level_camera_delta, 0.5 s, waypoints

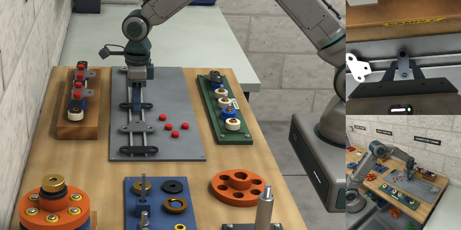R -68 680 1432, 0 100 0, -9 0 100, 43. Base. Camera 698, 2 44 90, 100 -5 0

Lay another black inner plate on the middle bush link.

R501495501500502500457 B500500500
